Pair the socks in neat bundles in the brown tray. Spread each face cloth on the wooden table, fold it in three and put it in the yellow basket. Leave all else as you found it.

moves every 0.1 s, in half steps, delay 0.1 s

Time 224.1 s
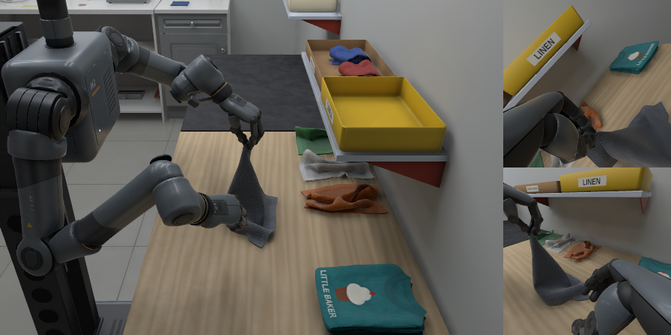C531 R483661459483578560596500526039t517519624i526574625m506574625r485575621e392667439 L500643522510599505405509530000t516456622i524444624m506447623r487450621e450631608

R514484499518514504500e497498492 L500446497505492504500
R513486498520512503500e495496489 L502446496505492504500
R512488496520512503500 L501444494505494504500
R515488497520512503500 L501446494505494504500e532464476
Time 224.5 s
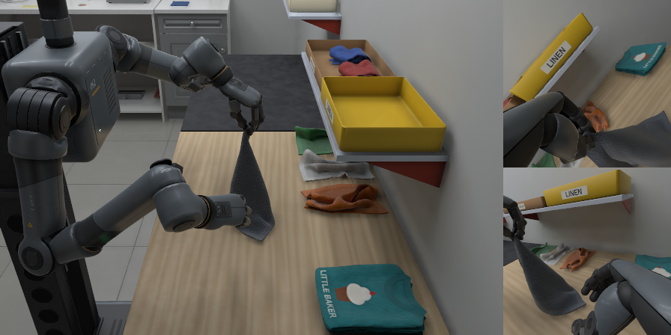C531 R486658459487568572599500517039t517519624i526574625m506574625r485575621e391667439 L500631521507599509403505526000t516456622i524444624m506447623r487450621e457626602

R514486499518512501500e500504510 L501446494505494504500e533450484
R514486499518512501500e492498496 L502444496504494505500e532438489
R513488498518512501500e490498493 L500444497504494505500e527434493
R512492496518512501500t500501500i500498500m500498500r500498500e494500502 L499450496504494502500e521440495
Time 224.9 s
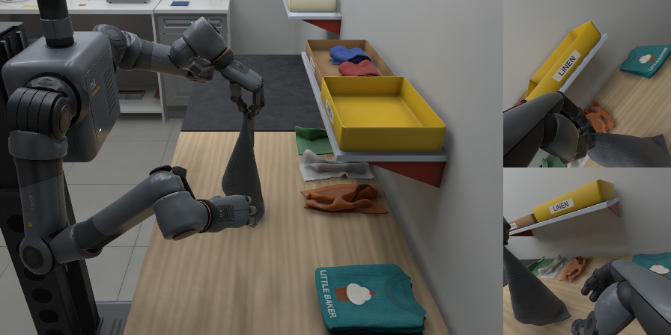C531 R489655459493559581600500509039t517519624i526574625m506574625r485575621e391667439 L500621520504599512402502522000t516456622i524444624m506447623r487450621e463617599

R509494499513508501500 L499460496503496500500e515452494
R507494500510506500500 L502474499501498502500e509466496
L501488502
hold
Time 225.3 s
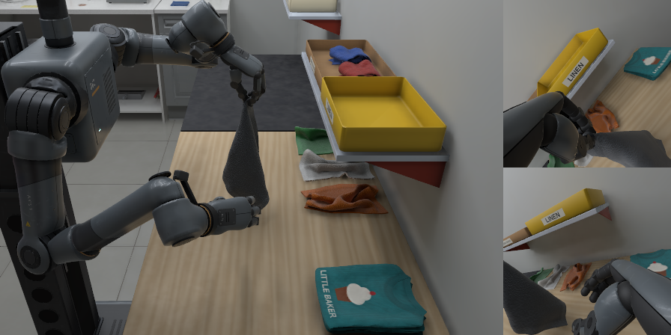C531 R492653459498549587600501502036t517520624i526572625m506573625r485573621e391668440 L500612519502599514402500519000t516456622i524444624m506447623r487450621e466606598

hold
hold
hold
hold
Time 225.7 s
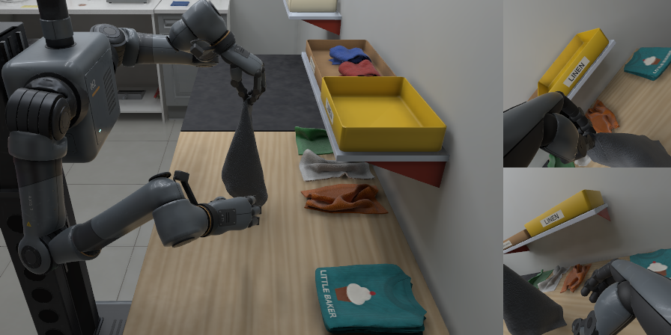C531 R492653459498549587600500502036t517520624i526572625m506573625r485573621e391668440 L500612519502599513402500519000t516456622i524444624m506447623r487450621e466607599

hold
hold
hold
hold
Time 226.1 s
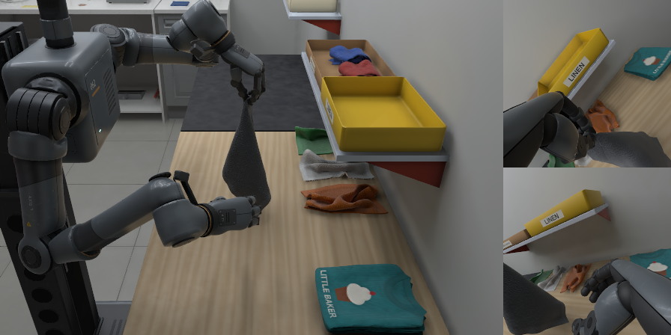C531 R492653459498549587600501502036t517520624i526572625m506573625r485573621e391668440 L500612519502599513402500519000t516456622i524444624m506447623r487450621e466607599

hold
hold
hold
hold
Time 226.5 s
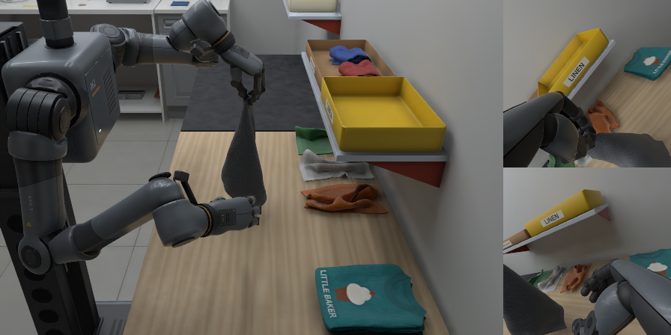C531 R492653459498549587600501502036t517520624i526572625m506573625r485573621e391668440 L500612519502599513402500519000t516456622i524444624m506447623r487450621e466607599

hold
hold
hold
hold
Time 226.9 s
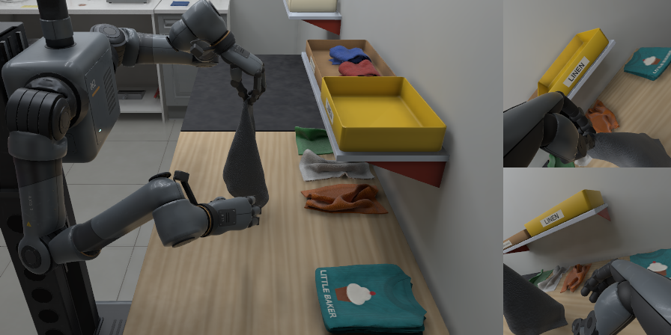C531 R492653459498549587600501502036t517520624i526572625m506573625r485573621e391668440 L500612519502599513402500519000t516456622i524444624m506447623r487450621e466607599

hold
hold
hold
hold
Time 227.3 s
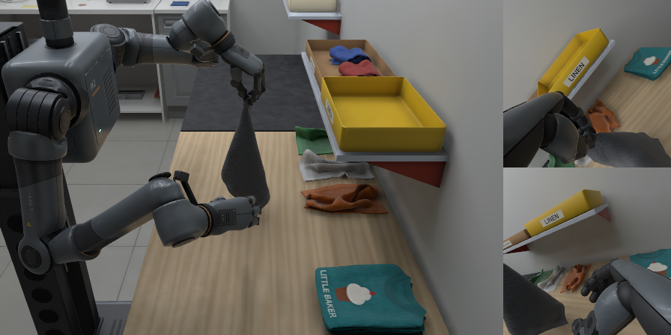C531 R492653459498549587600501502036t517520624i526572625m506573625r485573621e391668440 L500612519502599513402500519000t516456622i524444624m506447623r487450621e466607598

hold
hold
hold
hold
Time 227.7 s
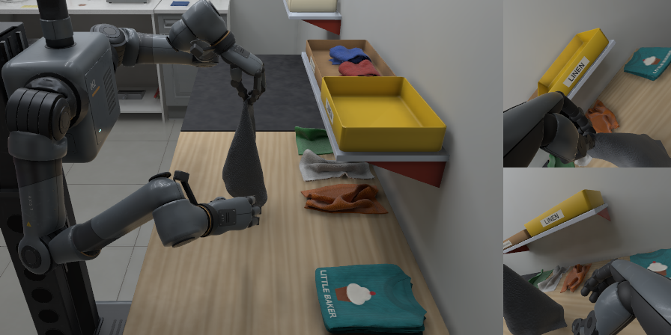C531 R492653459498549587600501502036t517520624i526572625m506573625r485573621e391668440 L500612519502599513402500519000t516456622i524444624m506447623r487450621e466607599

hold
hold
hold
hold
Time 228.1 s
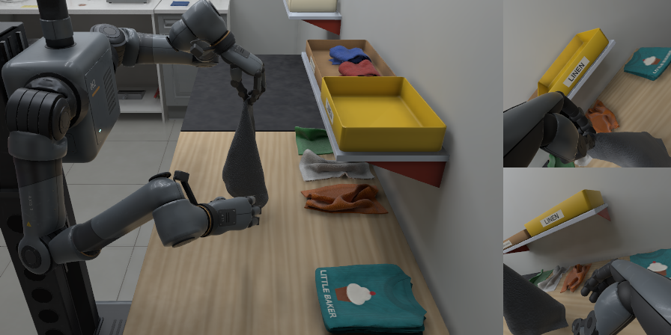C531 R492653459498549587600501502036t517520624i526572625m506573625r485573621e391668440 L500612519502599513402500519000t516456622i524444624m506447623r487450621e466607599

hold
hold
hold
hold
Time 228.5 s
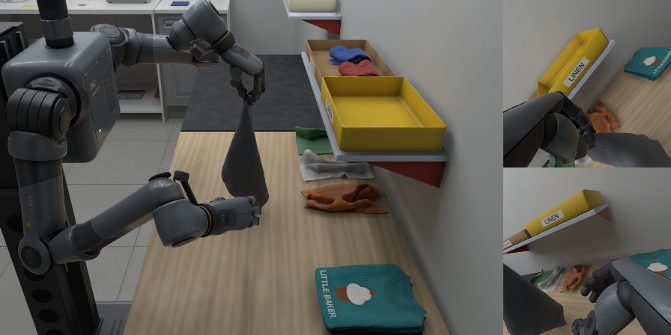C531 R492653459498549587600501502036t517520624i526572625m506573625r485573621e391668440 L500612519502599513402500519000t516456622i524444624m506447623r487450621e466607599

hold
hold
hold
hold
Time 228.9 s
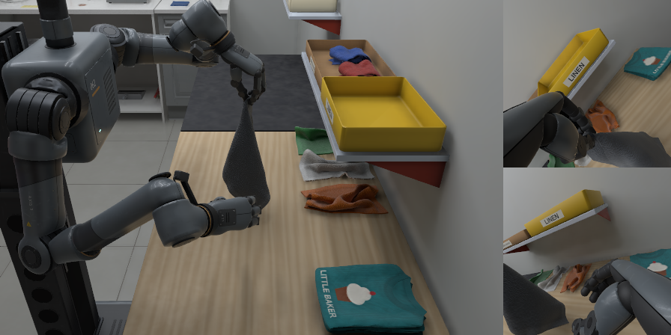C531 R492653459498549587600501502036t517520624i526572625m506573625r485573621e391668440 L500612519502599513402500519000t516456622i524444624m506447623r487450621e466607599

hold
hold
hold
hold
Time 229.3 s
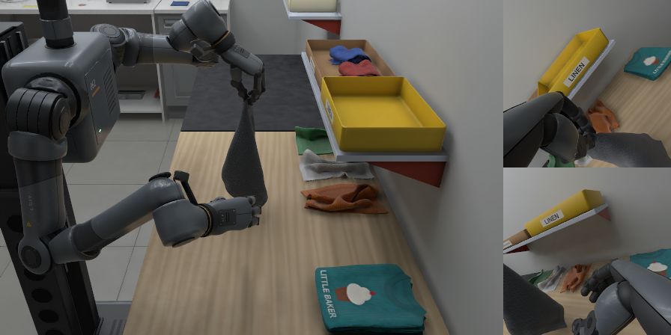C531 R492653459498549587600501502036t517520624i526572625m506573625r485573621e391668440 L500612519502599513402500519000t516456622i524444624m506447623r487450621e466607599

hold
hold
hold
hold
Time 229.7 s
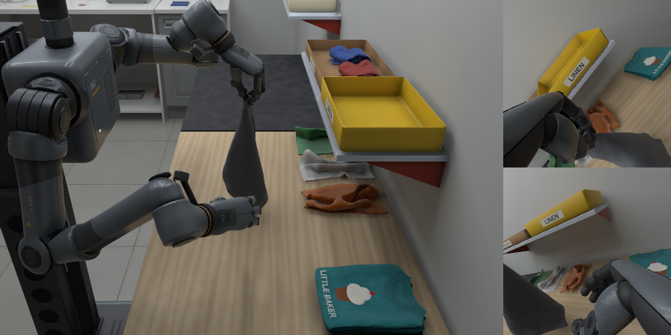C531 R492653459498549587600501502036t517520624i526572625m506573625r485573621e391668440 L500612519502599513402500519000t516456622i524444624m506447623r487450621e466607599

hold
hold
hold
hold
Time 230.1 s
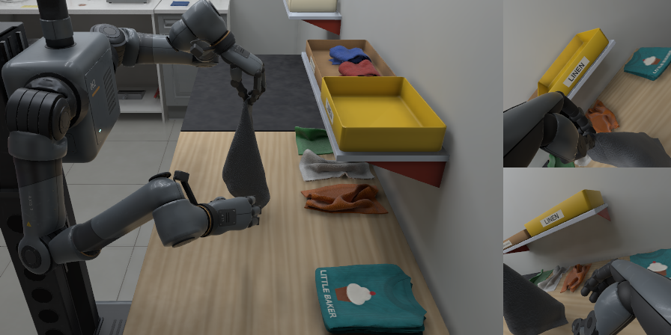C531 R492653459498549587600501502036t517520624i526572625m506573625r485573621e391668440 L500612519502599513402500519000t516456622i524444624m506447623r487450621e466607599

hold
hold
hold
hold
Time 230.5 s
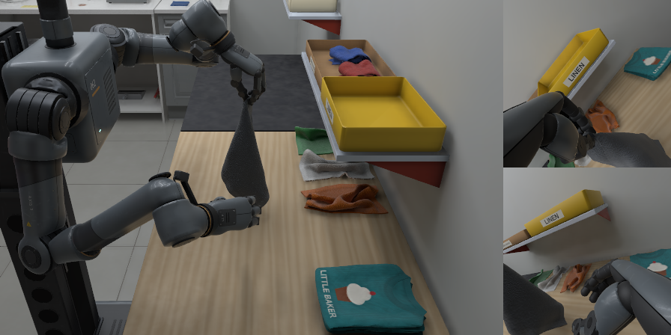C531 R492653459498549587600501502036t517520624i526572625m506573625r485573621e391668440 L500612519502599513402500519000t516456622i524444624m506447623r487450621e466607599

hold
hold
hold
hold
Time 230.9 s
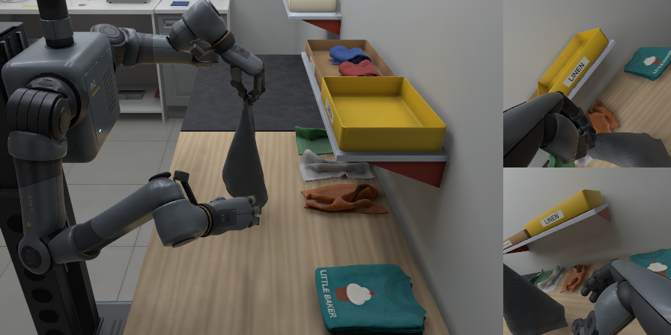C531 R492653459498549587600501502036t517520624i526572625m506573625r485573621e391668440 L500612519502599513402500519000t516456622i524444624m506447623r487450621e466607599

hold
hold
hold
hold
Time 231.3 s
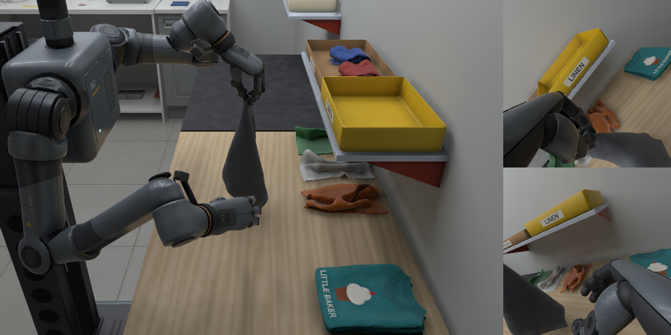C531 R492653459498549587600501502036t517520624i526572625m506573625r485573621e391668440 L500612519502599513402500519000t516456622i524444624m506447623r487450621e466607599

hold
hold
hold
hold
